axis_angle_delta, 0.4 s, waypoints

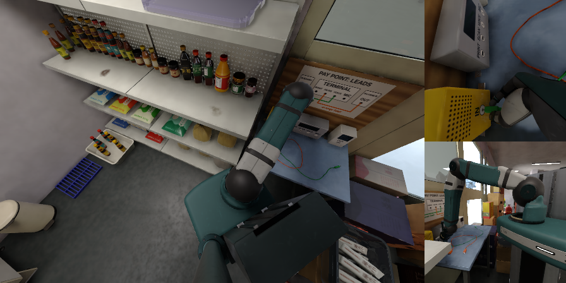R 364 -544 44, 81 -47 -35, -55 -39 -74, 0, tips 5 36 122, 16 57 126, 6 45 63. Base. Camera 0 142 867, 46 -23 -86, -45 -89 0

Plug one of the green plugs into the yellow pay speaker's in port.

position: -0.2 0.5 -0.1; rotation: -0.48 -0.55 0.68 0.2; gripper: 1.4; thumb: 0.9 -0.9 0.1; index: -0.1 0.9 0.0; middle: 0.0 0.0 0.6
base: 0.0 0.0 -0.1
